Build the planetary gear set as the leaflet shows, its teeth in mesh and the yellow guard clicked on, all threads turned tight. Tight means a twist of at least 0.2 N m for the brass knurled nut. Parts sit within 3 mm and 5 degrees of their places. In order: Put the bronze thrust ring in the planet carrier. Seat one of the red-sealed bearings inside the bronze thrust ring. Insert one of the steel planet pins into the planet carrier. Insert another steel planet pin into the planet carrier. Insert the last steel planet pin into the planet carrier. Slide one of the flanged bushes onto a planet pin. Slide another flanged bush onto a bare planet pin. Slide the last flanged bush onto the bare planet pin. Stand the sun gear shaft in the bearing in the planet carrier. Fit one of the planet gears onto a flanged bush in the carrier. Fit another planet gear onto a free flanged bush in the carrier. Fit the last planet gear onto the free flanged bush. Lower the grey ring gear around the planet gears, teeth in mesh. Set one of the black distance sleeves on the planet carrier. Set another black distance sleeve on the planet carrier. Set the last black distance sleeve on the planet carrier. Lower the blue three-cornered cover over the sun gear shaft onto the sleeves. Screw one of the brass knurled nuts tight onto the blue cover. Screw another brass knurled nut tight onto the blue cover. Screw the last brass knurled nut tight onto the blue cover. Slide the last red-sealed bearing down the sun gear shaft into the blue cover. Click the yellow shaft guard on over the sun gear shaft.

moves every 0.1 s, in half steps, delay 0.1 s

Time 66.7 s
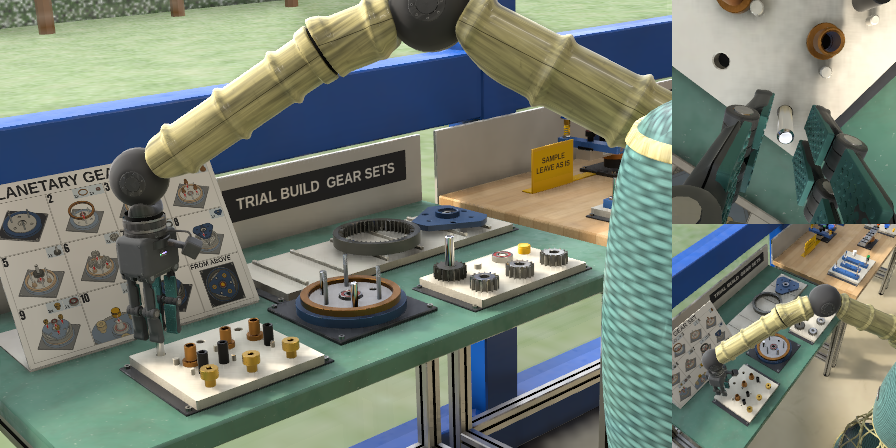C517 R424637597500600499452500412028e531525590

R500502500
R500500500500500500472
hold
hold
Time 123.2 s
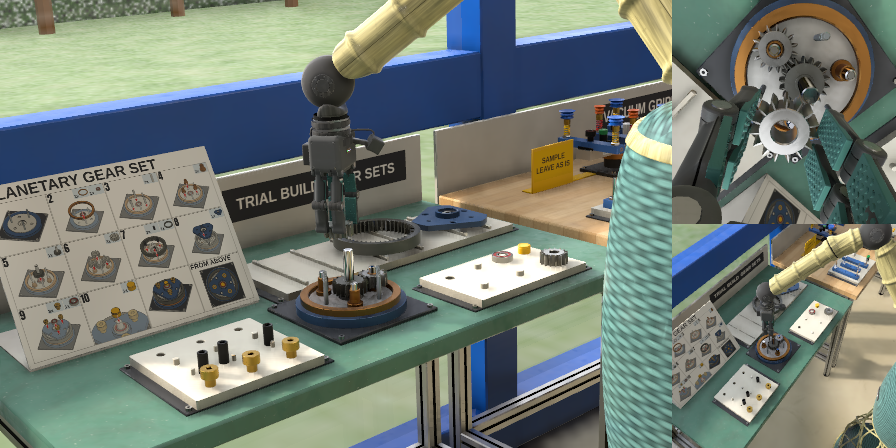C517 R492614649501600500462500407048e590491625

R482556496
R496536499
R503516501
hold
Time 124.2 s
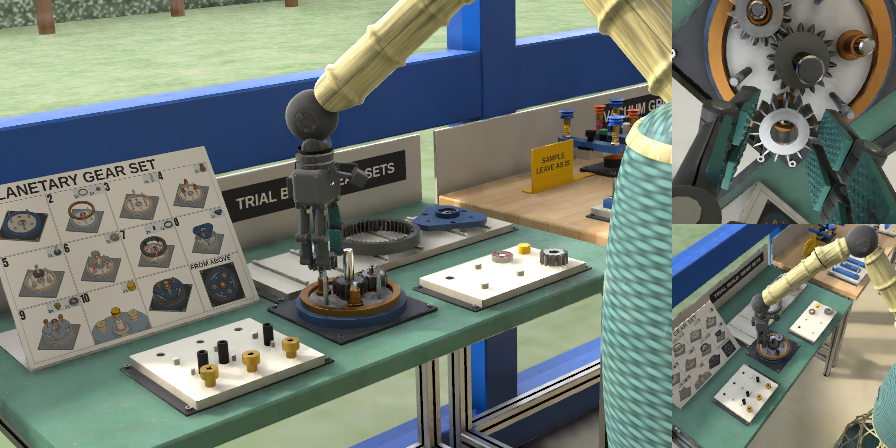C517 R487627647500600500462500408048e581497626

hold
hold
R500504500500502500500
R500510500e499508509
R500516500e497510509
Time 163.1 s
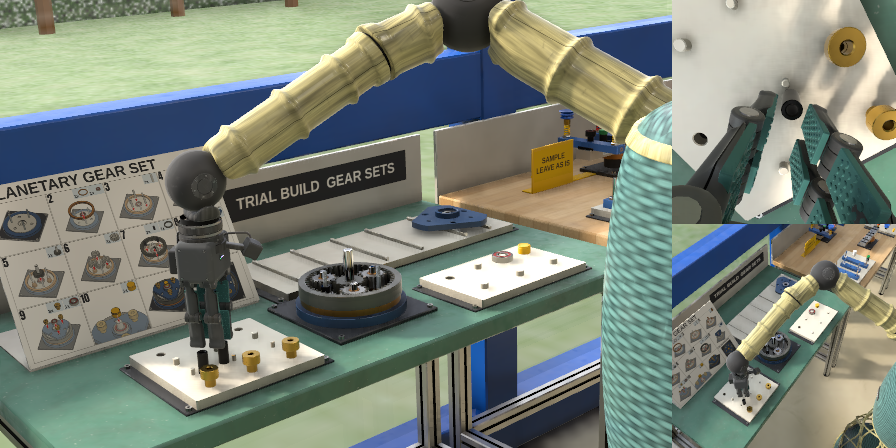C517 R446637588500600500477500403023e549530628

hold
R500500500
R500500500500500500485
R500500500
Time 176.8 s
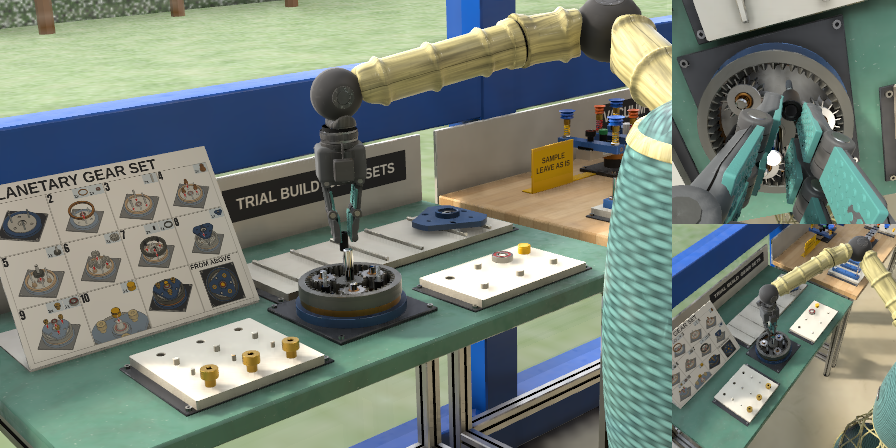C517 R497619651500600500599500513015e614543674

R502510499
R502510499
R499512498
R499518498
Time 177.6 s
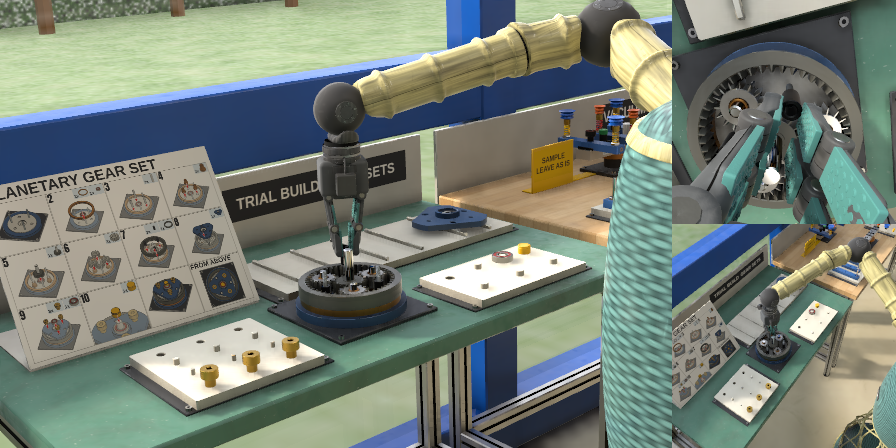C517 R497626651498600500599502513015e614546675

R500536500
R499526498
R499516498
R501508497
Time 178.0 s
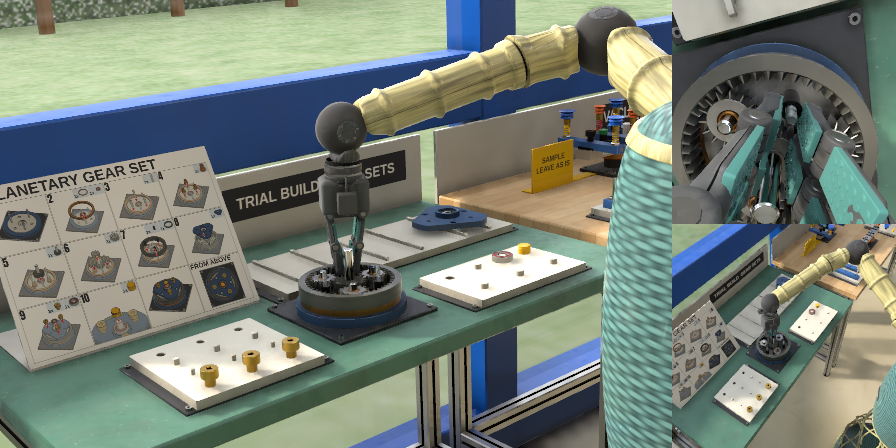C517 R497633651498600500599502513015e613549676

hold
hold
R500500500500500500510
R500500500500500500508
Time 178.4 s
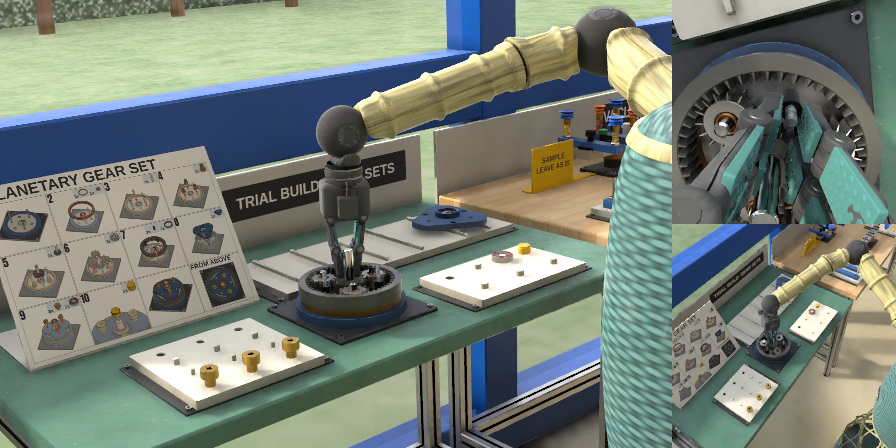C517 R497634651498600500599502513015e613549676

hold
hold
R499498498
R499486498
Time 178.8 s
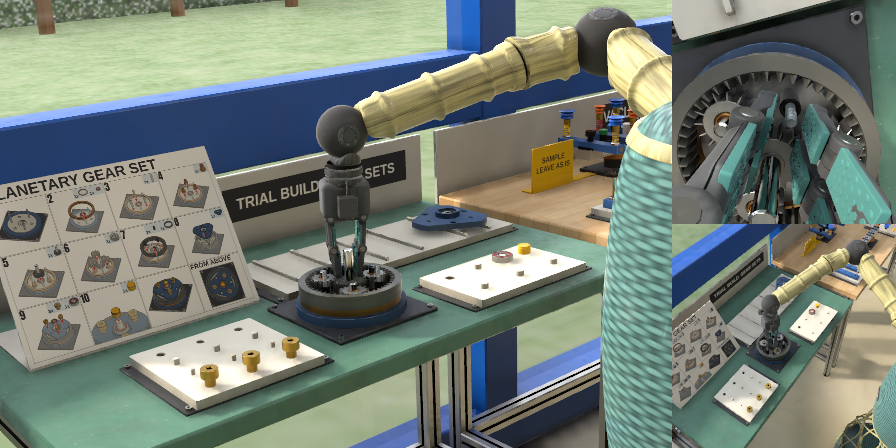C517 R497634651498600499599502513023e613549676

R500470500
R504450505500502500500e512486498
R510442518500508500540e521486499
R523454545500520500540e537490502
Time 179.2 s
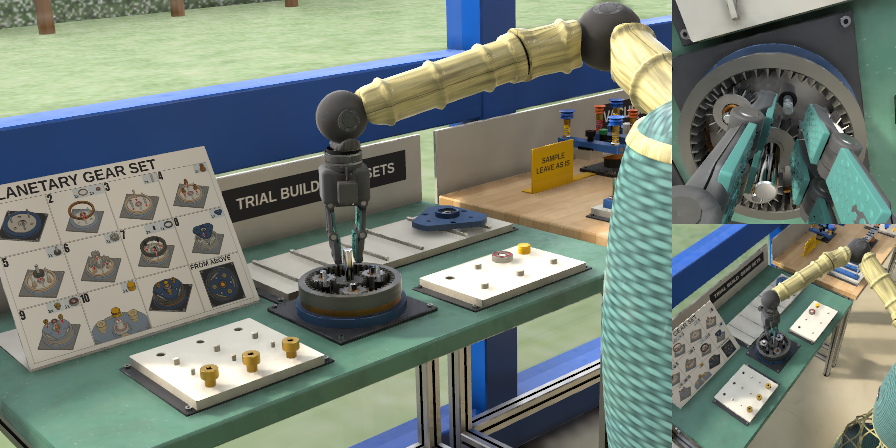C517 R498627652498600500599502512023e614547676

R538472570499530498540e549498507
R545486584499536498535e553500508
R546494586500536500500e551506508
R546498586502538499500e551510508
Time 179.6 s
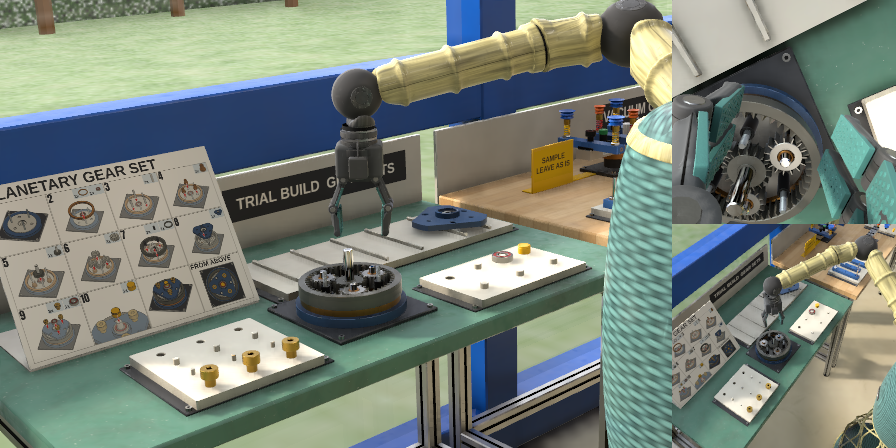C517 R506621668498600499599502489070e624546677

R550498587502538499500e549510507
R550500587502538499500e546510506
R548502587499538498500e542512505
R546504586499538498500e537512504
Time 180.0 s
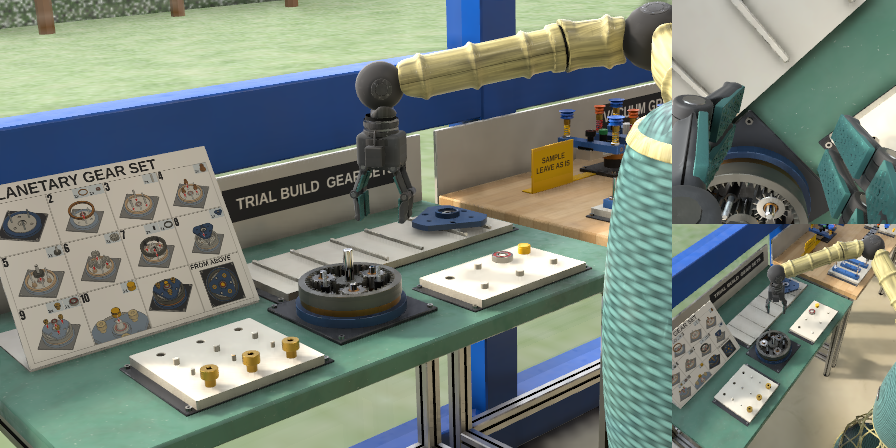C517 R517621687498600500592502461070e635548678

R548504585502536499500e535512503
R548504587502536499500e535514503
R548504587502538499500
R548506585500538500500
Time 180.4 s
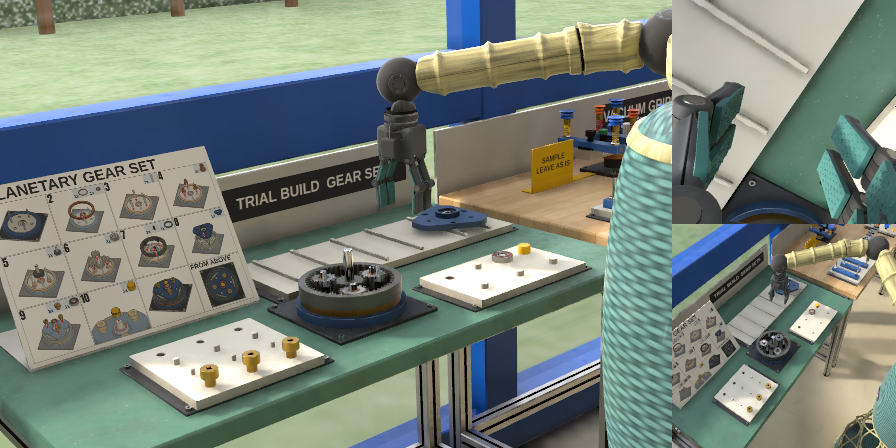C517 R527622706499600500578501437070e643551679

R548508585500538500500
R548508585501536497500e516516503
R548510585501536497500
R548512585502538499500
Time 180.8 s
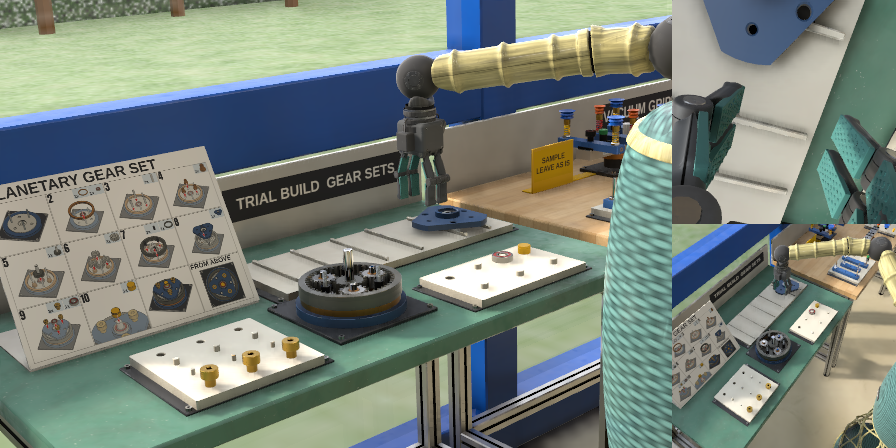C517 R537624725500600500557500418070e648554680

R545512584502538499500
R544514582500536500500e499516504
R540518575500532500500e497518505
R530522553502524499500e497516505
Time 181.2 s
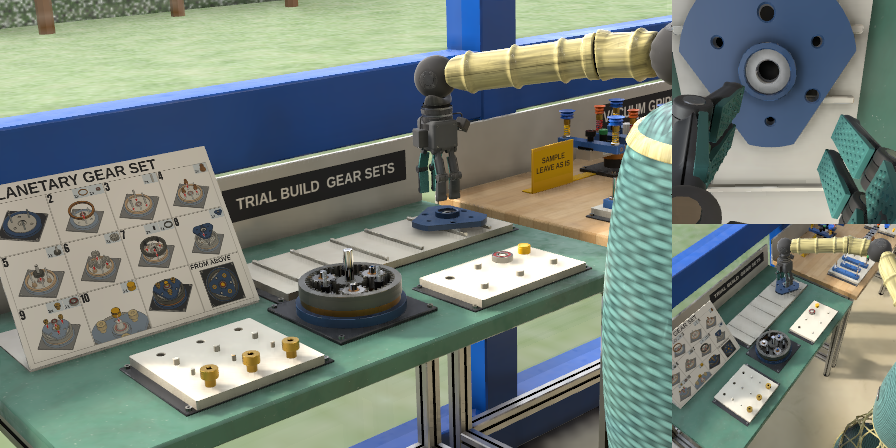C517 R547627744499600499532499405070e649556680

R516520528502514499500
R505510509
hold
hold
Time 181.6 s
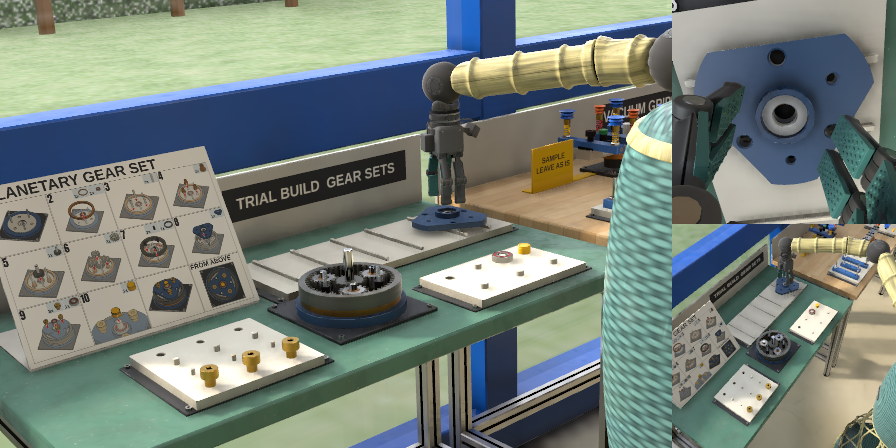C517 R551631750500600499523499403070e649559681

hold
hold
hold
R499508498
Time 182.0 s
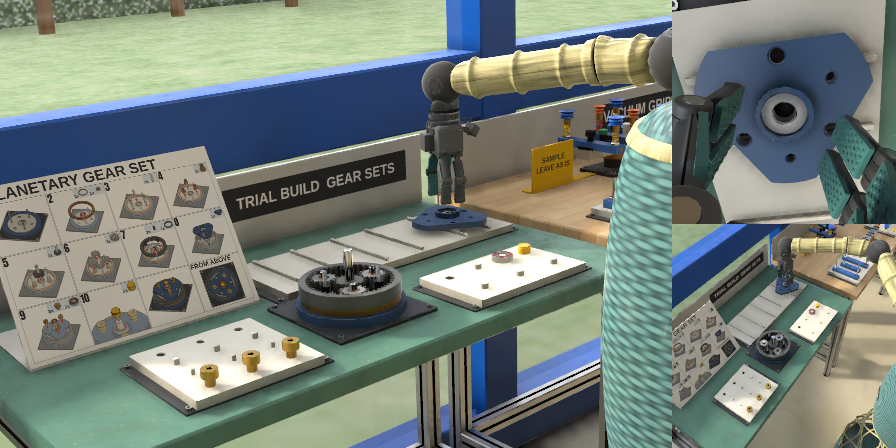C517 R551631750500600499523499403070e649559681

R499516498
R500526500
R501532502502500499500
R502530499
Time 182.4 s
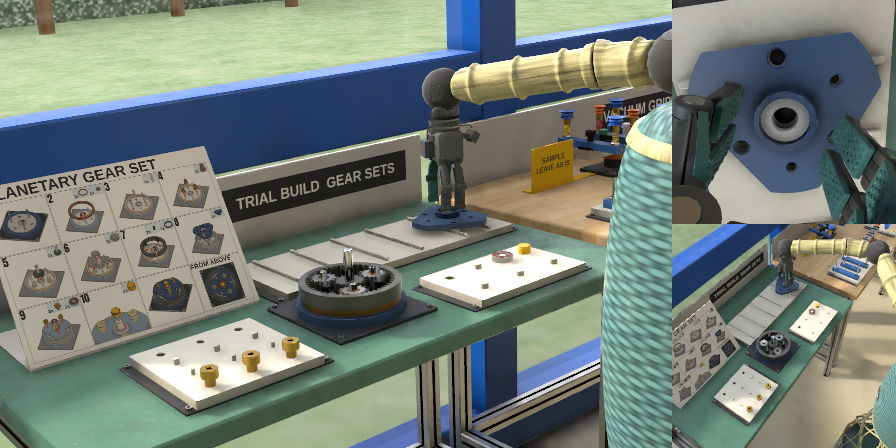C517 R551635750500600500523500403070e648560681

R501520497
R499508498
R499502498
hold
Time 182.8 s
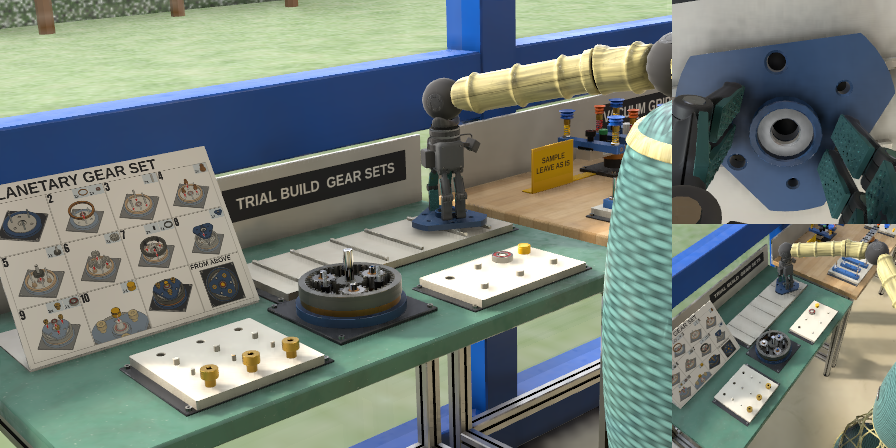C517 R551640750500600500523500403070e648561682

R499498498500500500470
hold
hold
hold
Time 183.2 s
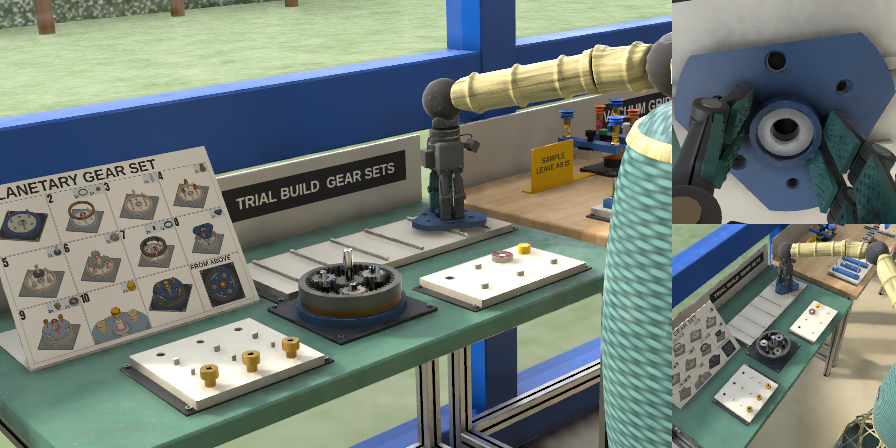C517 R551640750500600500523500403050e648561682

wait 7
R497498499
hold
hold
R499486498
R499474496
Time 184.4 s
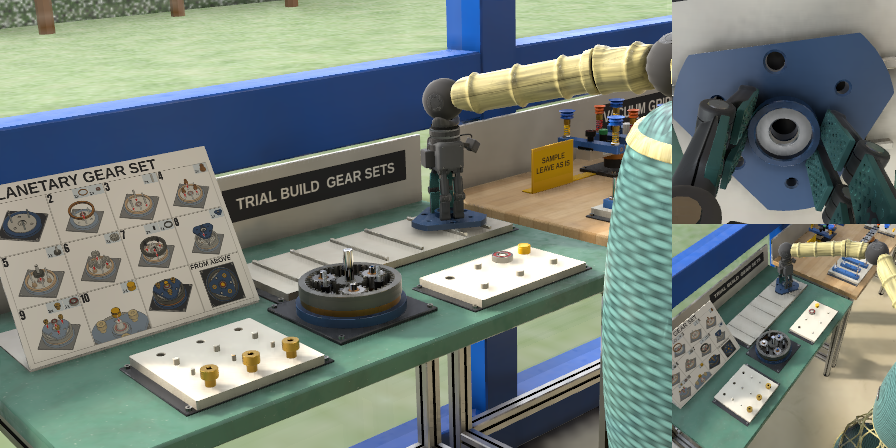C517 R551640750500600500524500403050e648561682

R492460484
R482454466e507486496
R469450439e509484495
R459454417
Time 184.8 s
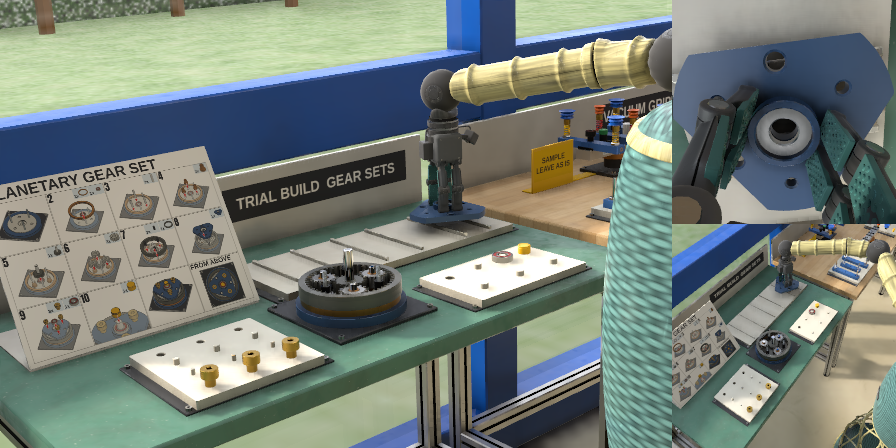C517 R549634747500600500523500403050e649559681

R454460406
R451464405
R451468405e492482496
R452470402e491484497
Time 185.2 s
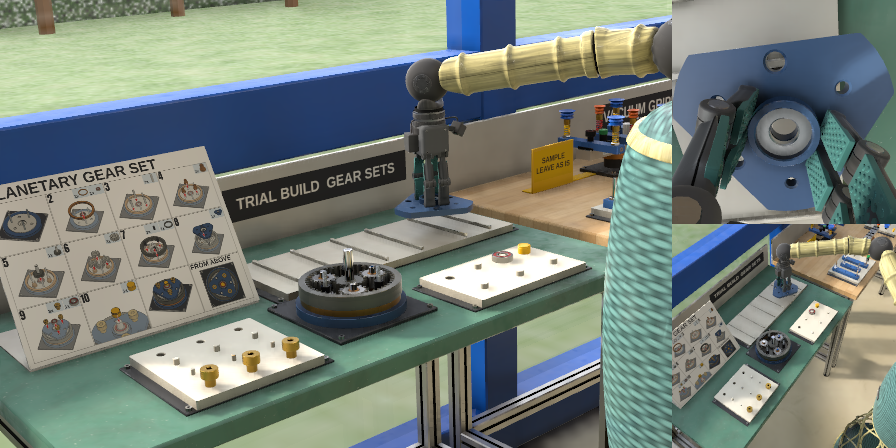C517 R540626728500600501523501403050e649553679

R456472407e485480494
R454472408e478474492
R451472403e474472492
R450472401e470474493
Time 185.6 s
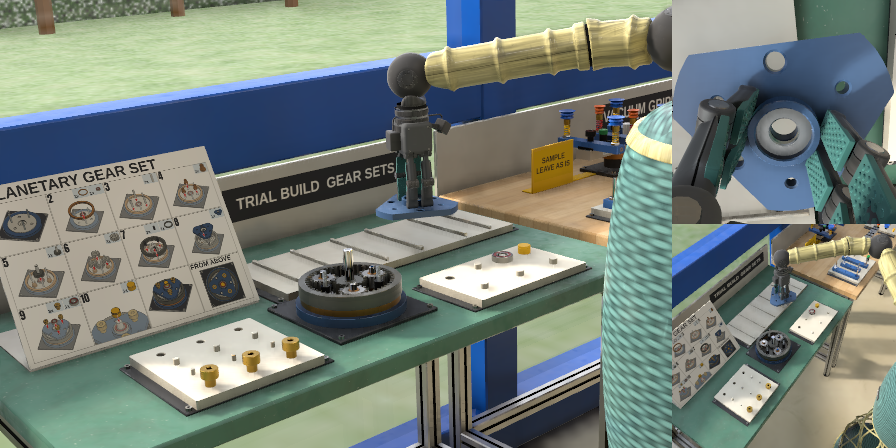C517 R530620708500600500523500403050e646549678

R452474402e468476492
R453474404e463474491
R453476404
R451476403
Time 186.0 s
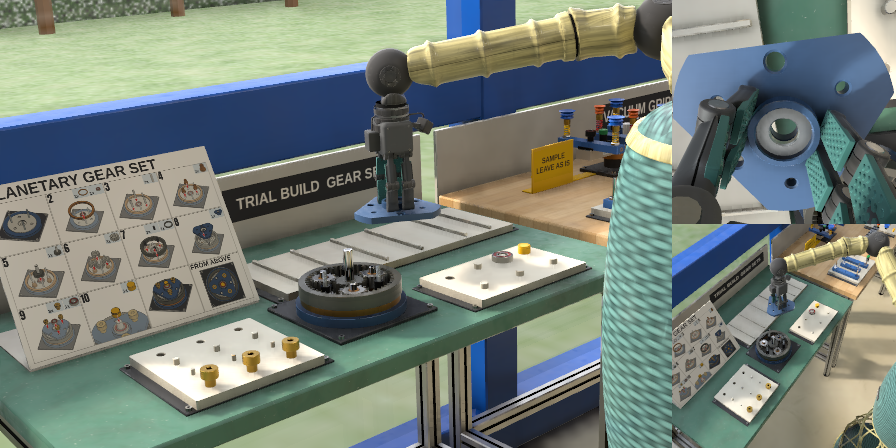C517 R520616687500600500523500403050e639543677

R451480403e451474487
R452484402e449478487
R452492402e447478486
R453498404e442478484
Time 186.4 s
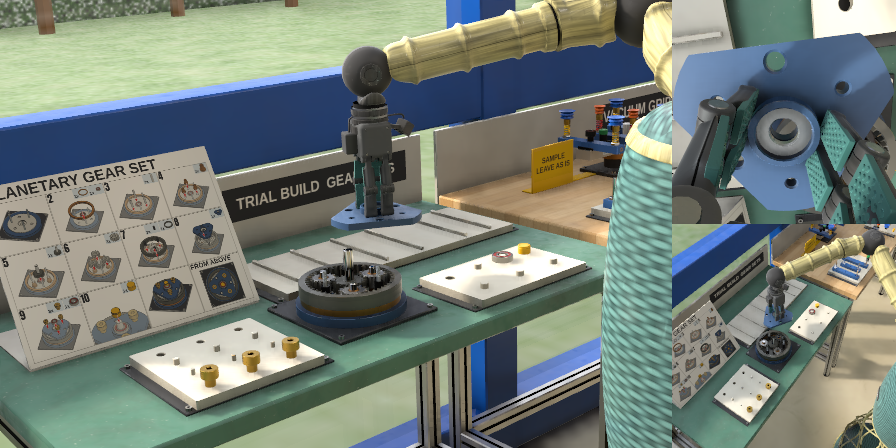C517 R510612666500600500523500403050e628537674

R454506408e444482483
R459510417e446486482
R472514442
R484514470
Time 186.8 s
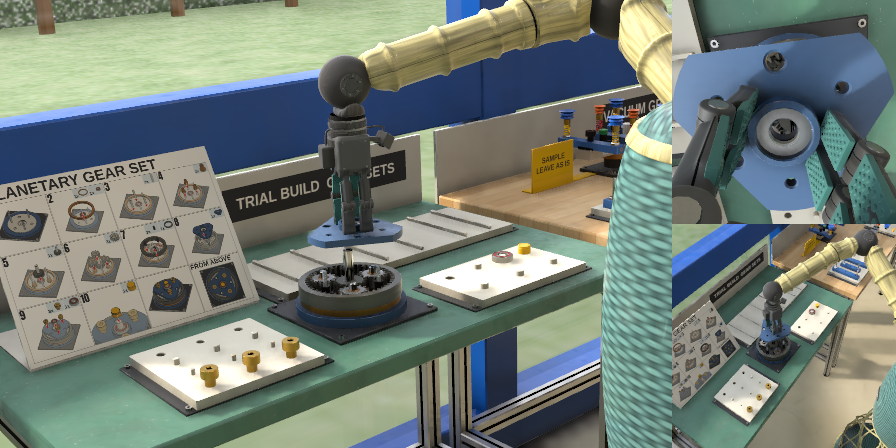C517 R500614647501600500523500403050e615533670

R494508489
R499500496
hold
hold
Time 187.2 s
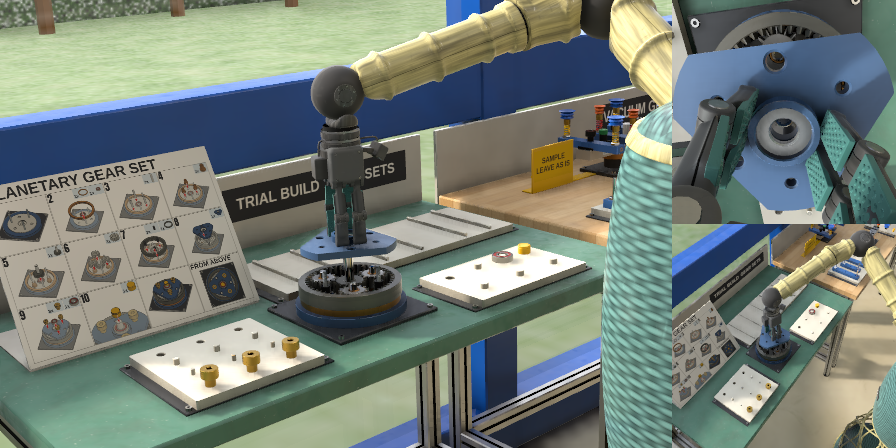C517 R498617643500600500523500403050e612533669

hold
R501496502
hold
R503496501
